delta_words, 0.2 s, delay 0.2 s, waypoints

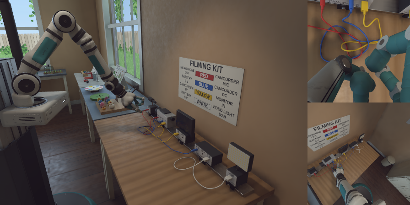R -101 480 1166, 65 76 11, -27 35 -90, 26, tips 0 22 112, 26 -8 108, 10 15 146, 15 -18 83, -18 -6 147. Base. Camera 649, -1 34 94, 100 2 0

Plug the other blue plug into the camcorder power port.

R left 31 up 25 near 16 tipaway 0 open 3t500506489i500500500m499500500r497501510l500501499 B500501500
